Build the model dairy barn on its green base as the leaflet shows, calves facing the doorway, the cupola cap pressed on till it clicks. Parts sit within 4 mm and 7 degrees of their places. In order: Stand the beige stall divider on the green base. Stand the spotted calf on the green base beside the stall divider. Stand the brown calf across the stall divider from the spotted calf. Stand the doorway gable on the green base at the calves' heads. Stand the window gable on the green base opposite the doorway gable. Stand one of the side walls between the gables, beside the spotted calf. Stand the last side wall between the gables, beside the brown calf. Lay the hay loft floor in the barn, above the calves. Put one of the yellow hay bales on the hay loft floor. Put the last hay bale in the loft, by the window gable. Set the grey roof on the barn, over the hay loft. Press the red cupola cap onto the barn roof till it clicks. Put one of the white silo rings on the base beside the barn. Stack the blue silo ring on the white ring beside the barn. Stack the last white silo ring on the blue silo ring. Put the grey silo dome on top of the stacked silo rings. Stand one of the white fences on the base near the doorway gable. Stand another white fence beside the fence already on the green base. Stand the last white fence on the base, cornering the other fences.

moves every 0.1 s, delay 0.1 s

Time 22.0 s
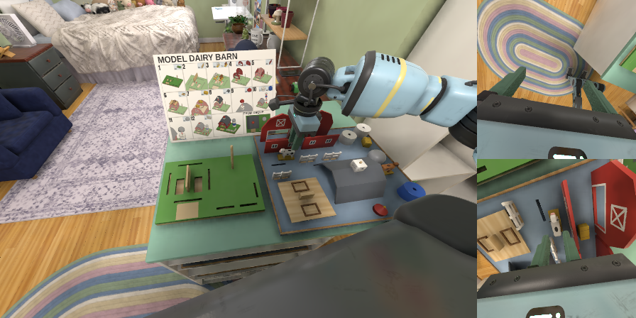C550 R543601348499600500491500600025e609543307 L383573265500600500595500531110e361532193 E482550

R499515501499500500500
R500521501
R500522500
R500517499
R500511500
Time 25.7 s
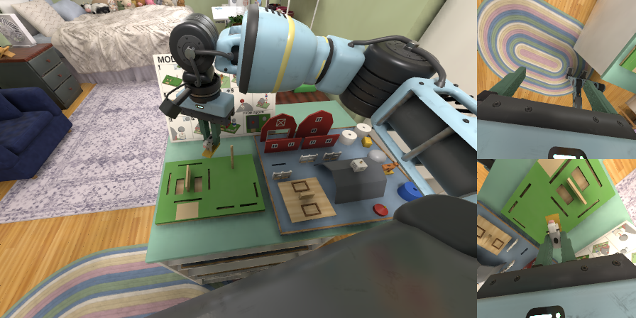C550 R480579328500600499406500534016e556534320 L383572265500600500595500531110e361532193 E482550

R466500489501482500500
R466502490501482500500
R466509490500483501500
R468518490500484501500
R475531493500487500500
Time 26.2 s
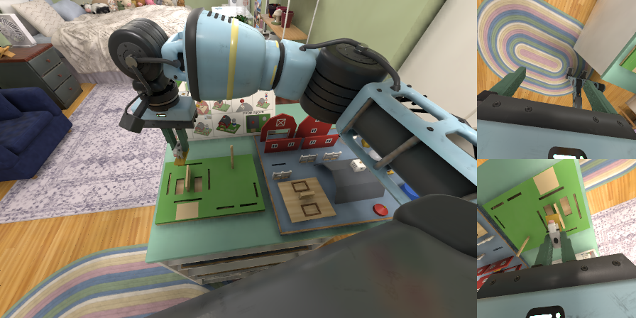C550 R462579323500600500400500503016e537534316 L383572265500600500595500531110e361532193 E482550

R484542495500491500500
R493547498
R498544500
R500533500
R500521500
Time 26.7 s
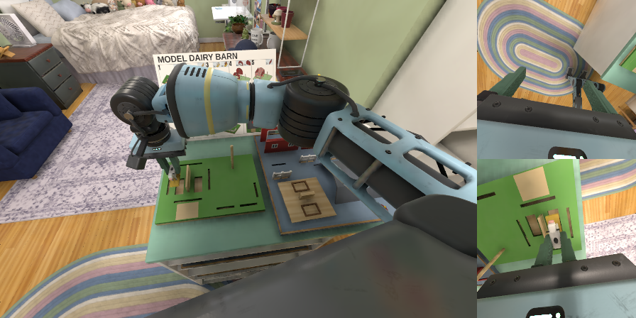C550 R453600320500600499401500486016e530546313 L383572265500600500595500531110e361532193 E482550

R500509500
hold
hold
hold
R500500500
R501503500500499500500
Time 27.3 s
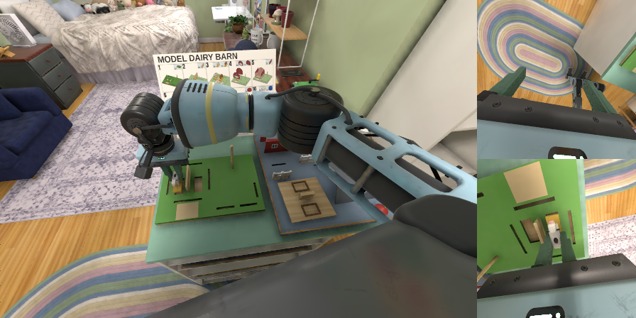C550 R453607320500600499401500486016e530549313 L383572265500600500595500531110e361532193 E482550

R501505500
R501505500
R500505500
R500506500
R500506500
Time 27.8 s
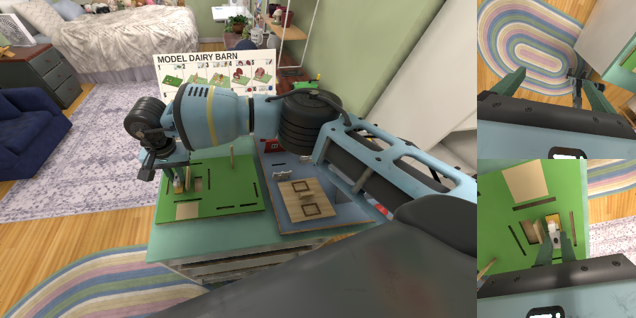C550 R453610320500600499401500485016e530550313 L383572265500600500595500531110e361532193 E482550

R500506500
R500505500
hold
hold
R500501500500500500510
R500501500500500500507
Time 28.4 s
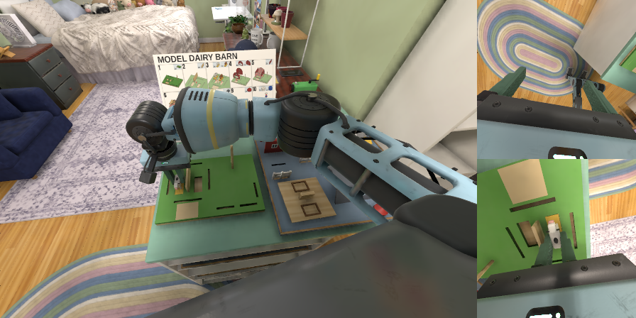C550 R453612320500600499401499485016e530551313 L383572265500600500595500531110e361532193 E482550

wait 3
R500500500
hold
hold
R500491500e500491501
R502481500
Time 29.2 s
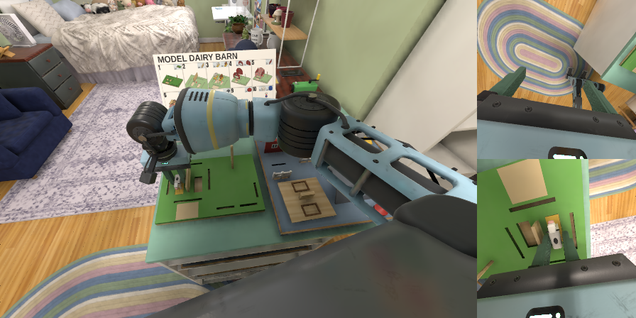C550 R453612320500600499401500485023e530551313 L383572265500600500595500531110e361532193 E482550

R508476500500502500500
R517478501500505500506
R533482503500509500500
R546487504500513500500
R553491504500514500500
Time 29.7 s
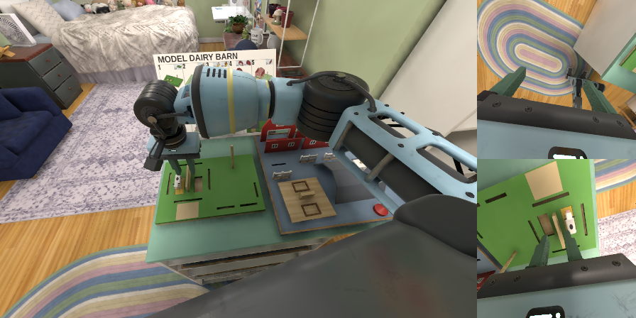C550 R461601320500600500400500493029e539544317 L383572265500600500595500531110e361532193 E482550

R554494503499514500500
R554495503499514500500
R554496504499515499500
R554496504500515499500
R554495504500514500500
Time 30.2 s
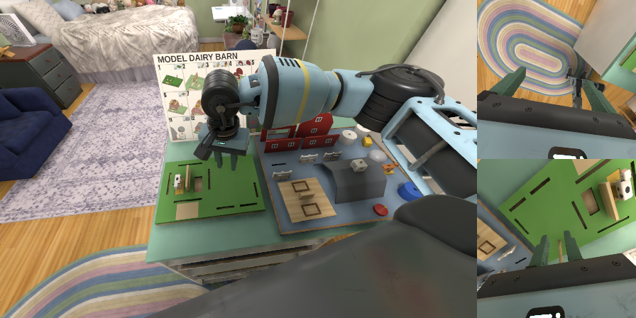C550 R493597323499600500403499523029e568543320 L383572265500600500595500531110e361532193 E482550

R554495504499514500500
R554496503499515499500e550495486
R554496503499515499500e549495482
R553495504500514500500e548497478
R553495504500514500500
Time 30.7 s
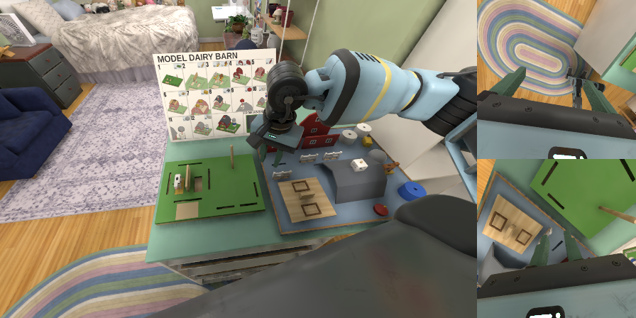C550 R523595325499600500413500549029e597541314 L383572265500600500595500531110e361532193 E482550

R554496503499514499500
R554495503499514499500
R554495503500514500500
R554496504500514500500
R554496504500514499500
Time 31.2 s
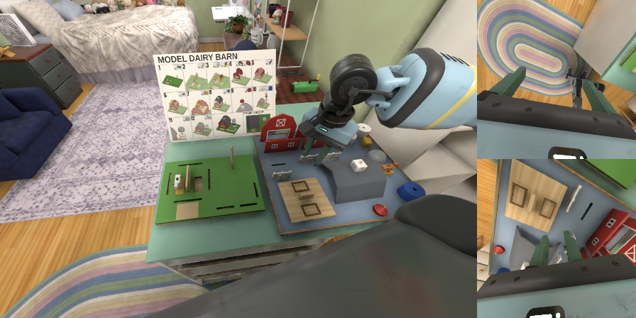C550 R553592327499600500429499570029e621541297 L383573265500600500595500531110e361532193 E482550

R553496504500515499500
R553495503500515500500
R554495503500514500500
R554496503500514500500
R554496504499514500500
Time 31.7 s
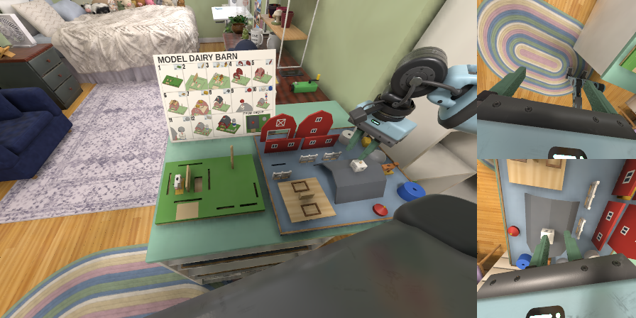C550 R582590330499600500451500587029e637542278 L383573265500600500595500531110e361532193 E482550

R554497504499514499500
R553503503500514499500
R550510503500514499500e509503478
R541521503500511500500e506504484
R529530502500507500500e504503489
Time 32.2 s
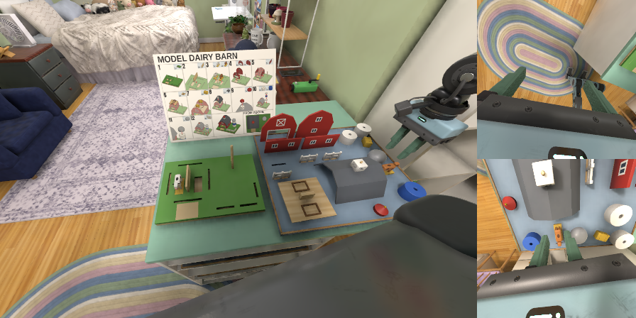C550 R608590331499600499473501596029e643541263 L383572265500600500595500531110e361532193 E482550

R515528501500504499500e503501495
R505520500e501501498
R501510500e501500499
R500503500e501500499
Re501500500
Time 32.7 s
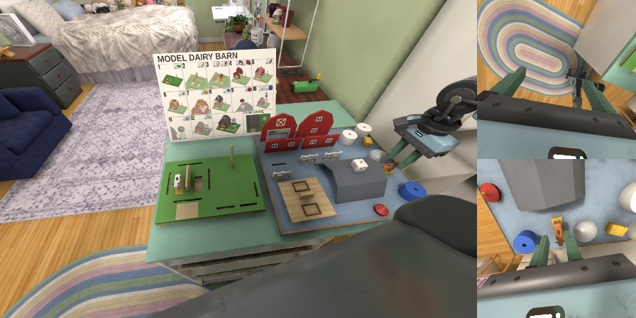C550 R617602332499600499480501598029e644542260 L383572265500600500595500531110e361532193 E482550

hold
hold
R499505502501501500500
R498511503502501500500
R499516502
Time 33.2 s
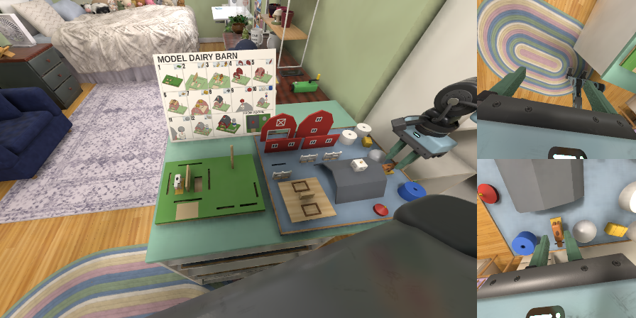C550 R616604333499600500481500598029e644542261 L383572265500600500595500531110e361532193 E482550

R500518501
R500515500
R500509500
hold
R500501500
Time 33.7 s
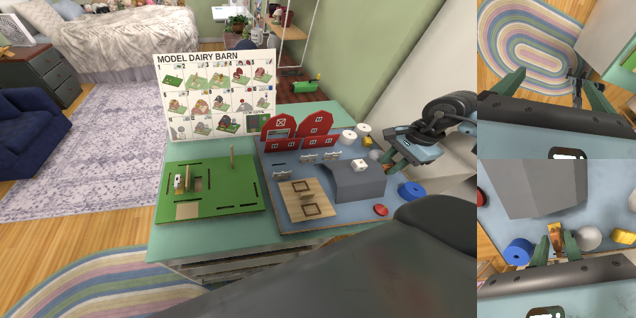C550 R616611333499600501481499598029e643543262 L383572265500600500595500531110e361532193 E482550

R500500500500501500479
hold
hold
hold
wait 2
R500490500
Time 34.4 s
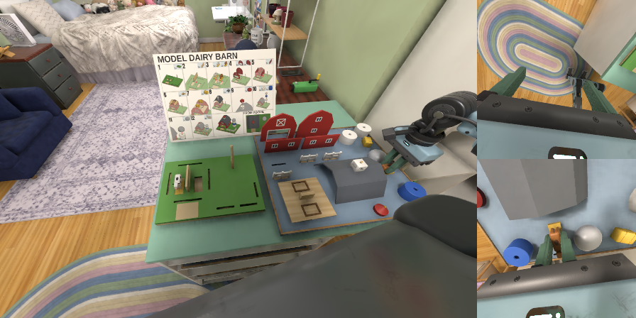C550 R616611333499600501482499598016e643543262 L383572265500600500595500531110e361532193 E482550

R500477500
R500462500
R498452500
R490450499500502500500
R480455499499506500500
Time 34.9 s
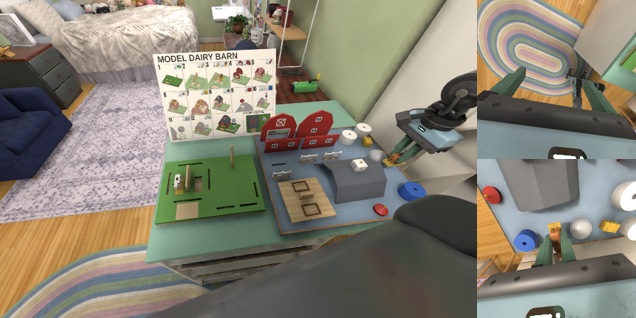C550 R616596333499600501482499598016e644542260 L383572265500600500595500531110e361532193 E482550

R466469498499511500500
R453484497500514500500
R447495497500516500500
R445502496500517500500
R446506496499517500500e487498530
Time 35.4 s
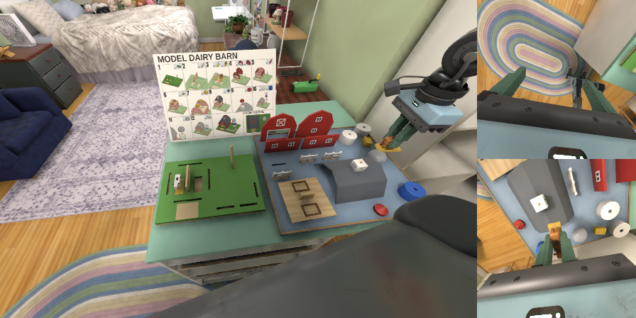C550 R596581332500600501503499600016e641541270 L383572265500600500595500531110e361532193 E482550

R446507497500517500500e484496532
R445508497500517500500e481496534
R446508496500517500500
R446506496500517501500
R445507496500517501500
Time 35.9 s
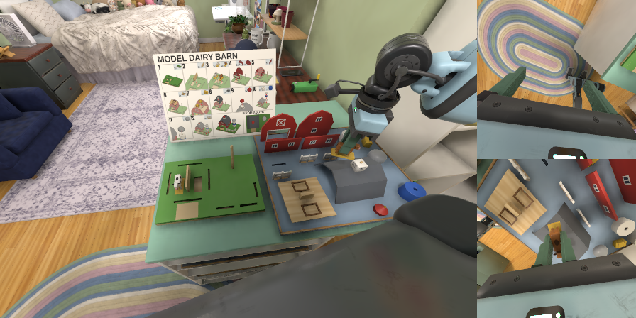C550 R569585329501600500532499595016e630540288 L383573265500600500595500531110e361532193 E482550

R445507496500518500500
R446507496500518500500e463497533
R446507497501517500500
R446507496501517500500
R445507495500517501500
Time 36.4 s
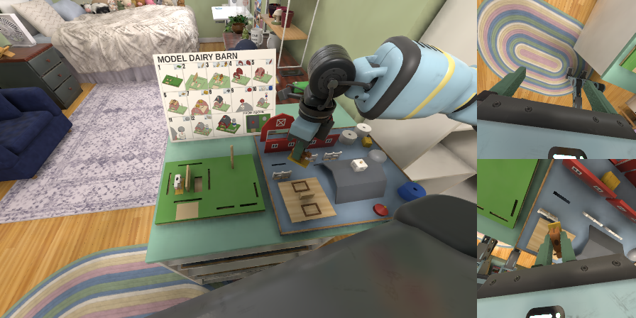C550 R536589327501600500563499578016e610539306 L383572265500600500595500531110e361532193 E482550

R445507496500517501500
R446507497500517500500e452499519
R446507496500517500500
R446506496501517501500
R446507496501517501500
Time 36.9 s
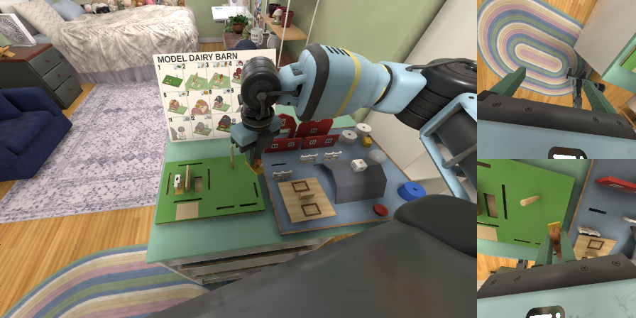C550 R506593324501600499585500553016e582540318 L383572265500600500595500531110e361532193 E482550

R446507496500517500500
R447508496500516500500
R449509496501516501500
R454510497501514501500
R468514498501510501500
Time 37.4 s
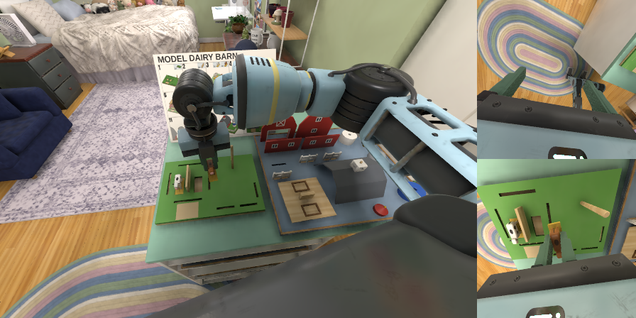C550 R477597321500600499597500524016e553543320 L383572265500600500595500531110e361532193 E482550

R482519499501506501500
R494520500
R499517500e498505499
R500509501500500500500
R500503500
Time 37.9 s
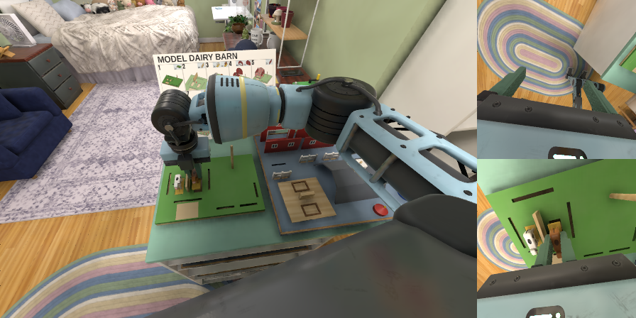C550 R467607321500600500599500513016e544547318 L383573265500600500595500531110e361532193 E482550

hold
hold
hold
R501502500
R501505500500499500500
R501506500
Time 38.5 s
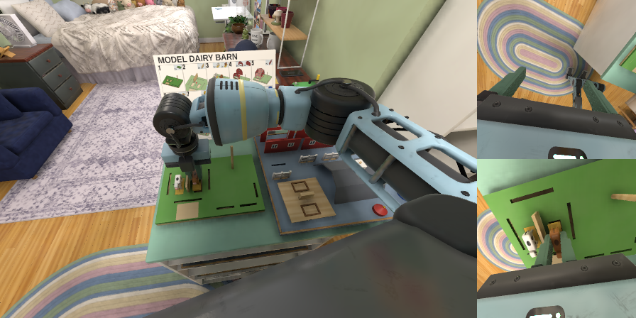C550 R467608321500600500599500513016e544548318 L383573265500600500595500531110e361532193 E482550

R501505500
R500505500
R500506500
R500506500
R500504500
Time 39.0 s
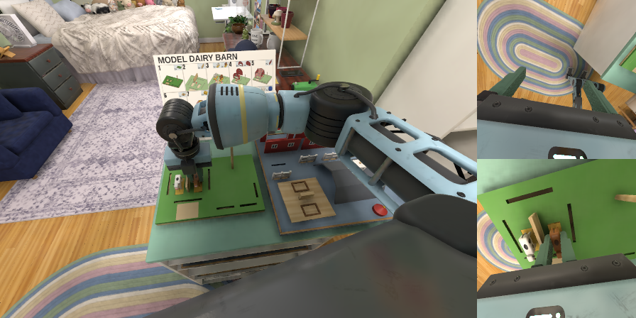C550 R467611321500600499599500514016e544549318 L383573265500600500595500531110e361532193 E482550

hold
hold
R500501500500500500510
R500501500500500500507
hold
hold
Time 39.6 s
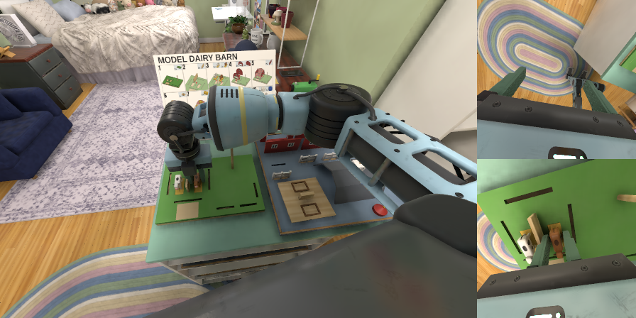C550 R467612321500600499599500514023e544550318 L383573265500600500595500531110e361532193 E482550

hold
hold
R500490500
R500478501
R501463501
R503453502500498500500
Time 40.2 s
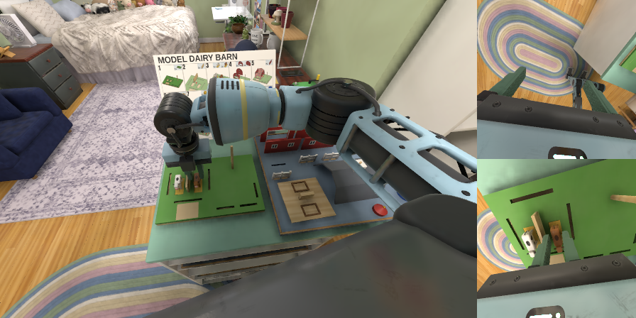C550 R467606321500600500599500514023e544548318 L383573265500600500595500531110e361532193 E482550

R510454507500493500500
R518461513499488499495
R524474518499484499500
R527487520500482500500
R528494520500482500500
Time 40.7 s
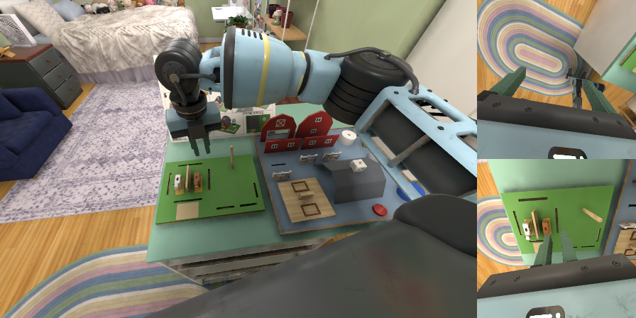C550 R476586328500600500594500534018e551537319 L383573265500600500595500531110e361532193 E482550

R528497520500482500500
R528499520500481500500
R528499520500481500500
R528499520500482499500
R528499521500482499500
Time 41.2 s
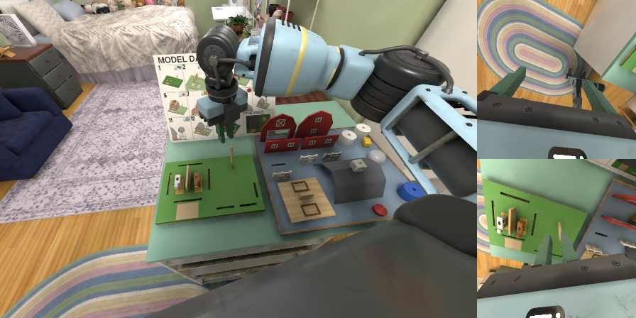C550 R490584338499600500578501562018e565537320 L383573265500600500595500531110e361532193 E482550

R528498521500481500500
R528498520500481500500
R528498520500482500500
R528498520500482500500
R528499520500482500500
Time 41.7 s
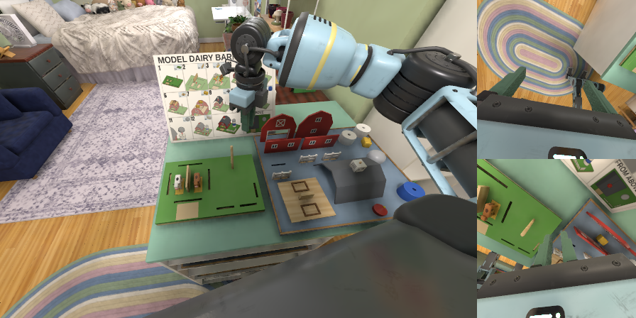C550 R507583350500600500549500587018e576537320 L383573265500600500595500531110e361532193 E482550

R528499520500481500500
R528498521500481500500
R528498520500482500500
R528499520500482500500
R528499520500481500500
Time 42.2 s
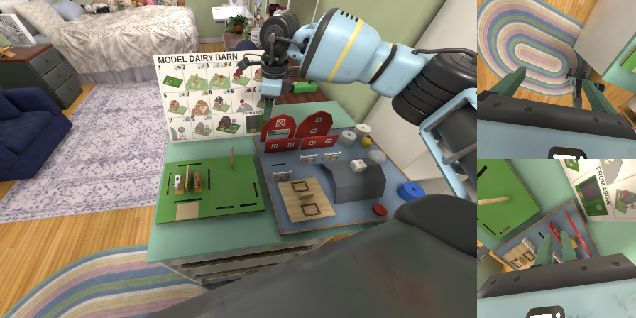C550 R520583360499600500519500598018e584538318 L383573265500600500595500531110e361532193 E482550

R527500520500482500500
R524501518500484500500
R518503513500488500500
R511504508500493500500
R505503503500497500500
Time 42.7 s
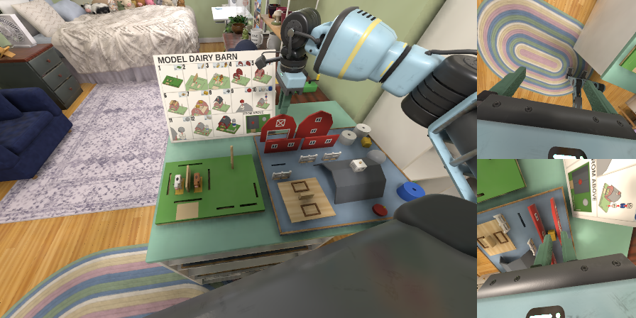C550 R534583371499600500488500599018e588538317 L383573265500600500595500531110e361532193 E482550

hold
R500500500
hold
R500501500
R499508500501499500500
R499516501
R500522501
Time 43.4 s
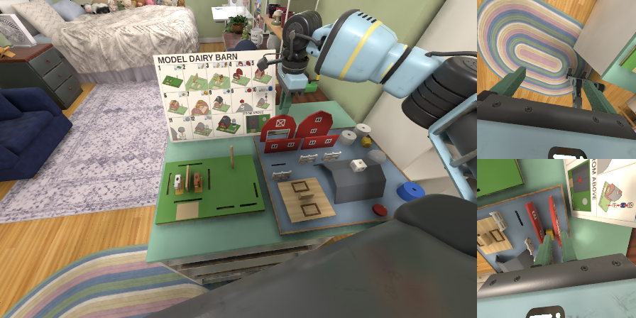C550 R535585371499600500486500599018e589539317 L383573265500600500595500531110e361532193 E482550

R500523501500500499500
R500518500
R500511500e501501500
R500505500
hold
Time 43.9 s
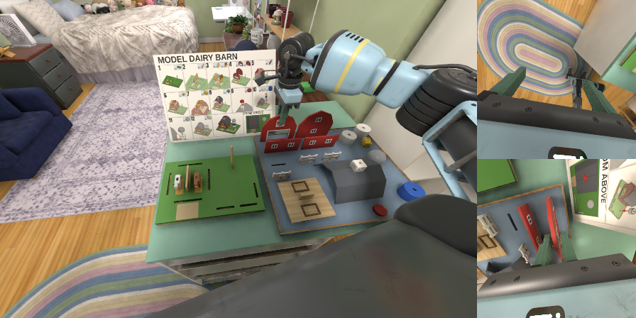C550 R535595372500600500485500599018e589543317 L383573265500600500595500531110e361532193 E482550

hold
R500500500500500500482
hold
hold
hold
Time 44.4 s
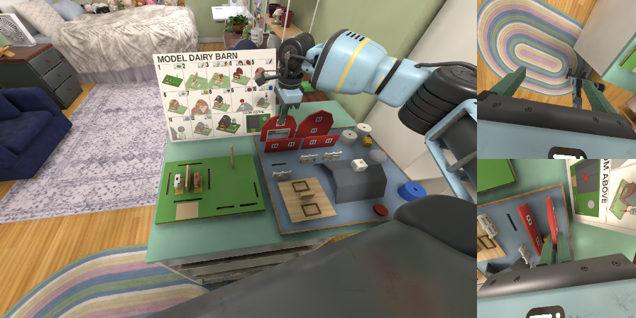C550 R535595371500600500485500599006e589542316 L383572265500600500595500531110e361532193 E482550

hold
hold
R500491500
R500479500
R500463500
R499452499
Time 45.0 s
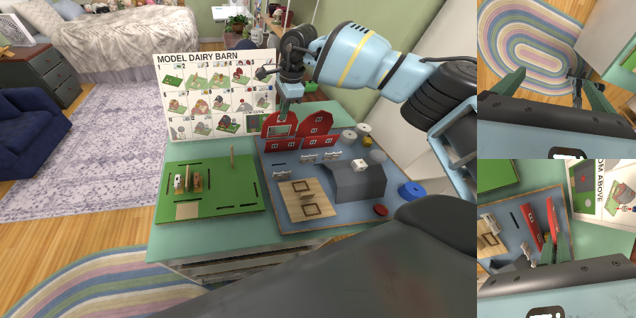C550 R535589371500600500485500599005e589540316 L383572265500600500595500531110e361532193 E482550

R496448496
R492451492
R481460484
R471471475
R464483469e490483499
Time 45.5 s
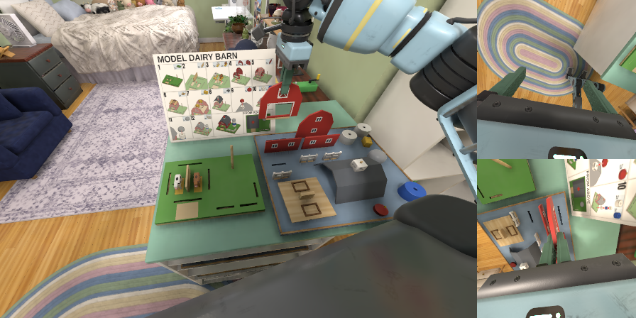C550 R529564366500600501485499599005e585529317 L383572265500600500595500531110e361532193 E482550

R461492466e489483499
R461497465e486490501
R460500465e483495502
R460500466
R460501466
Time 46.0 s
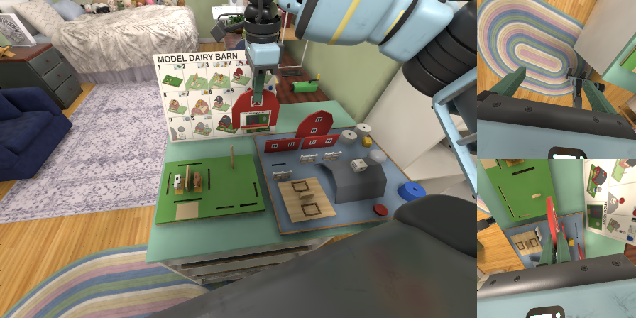C550 R508561347500600501485499599005e578523317 L383572265500600500595500531110e361532193 E482550

R460500465
R460500465
R460500465
R460500465
R461501465
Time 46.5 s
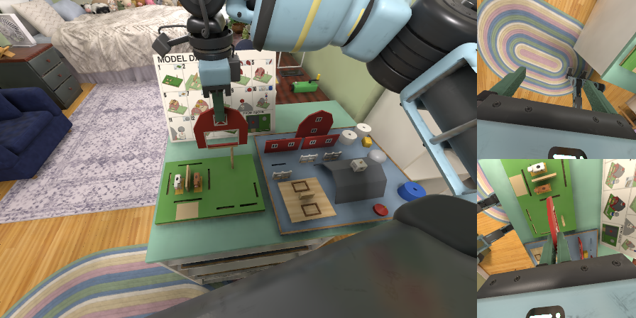C550 R486561327500600500485500599005e563521318 L383572265500600500595500531110e361532193 E482550

R461503465
R461509466e465496493
R464516468e467500493
R472528475
R480540484
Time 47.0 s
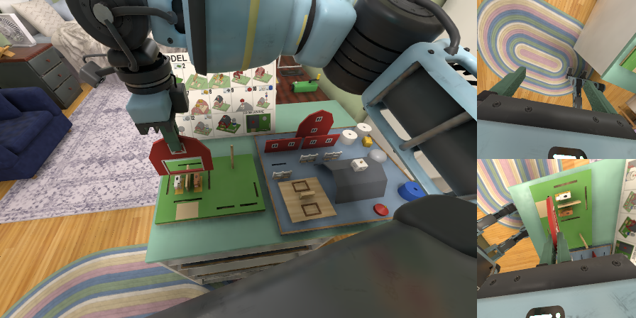C550 R466566309501600500485500599005e543520315 L384572265500600500595500531110e361532193 E482550

R490546492
R497545498
R500534500
R501520500
R501509500
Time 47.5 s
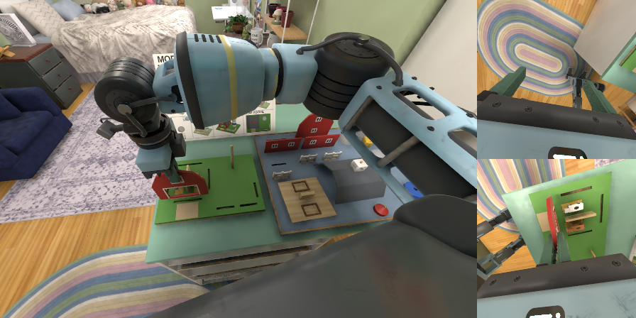C550 R462587305500600500485500599005e538531316 L383572265500600500595500531110e361532193 E482550

hold
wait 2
R500501500
R501503500
R501505499499501500500
R501506499
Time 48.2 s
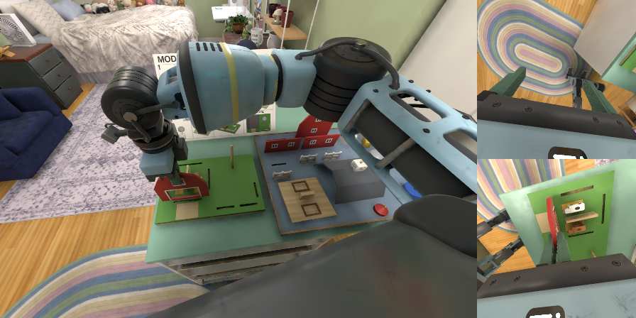C550 R462589305500600500485500599005e538533316 L383572265500600500595500531110e361532193 E482550

R500506500
R500505500
R500505500
R500505500
hold
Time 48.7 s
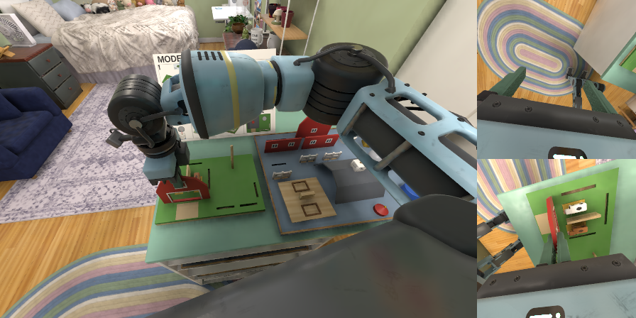C550 R462592305500600499486501599005e539534316 L383572265500600500595500531110e361532193 E482550

hold
R500501500500500500510
R500501500500500500509
hold
hold
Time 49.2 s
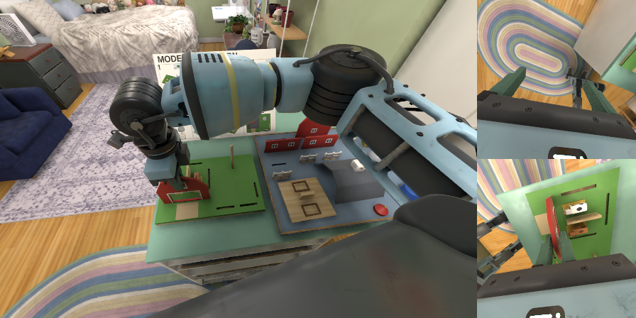C550 R462593305500600499486501599014e538535316 L383572265500600500595500531110e361532193 E482550

hold
hold
hold
hold
hold
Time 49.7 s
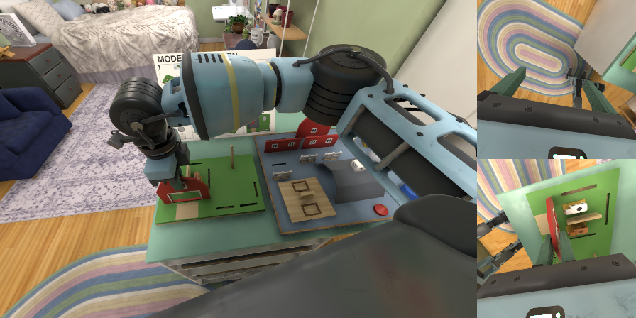C550 R462593305500600499486501599014e538535316 L383572265500600500595500531110e361532193 E482550

hold
R500491500
R500480500
R501474501
R505475503
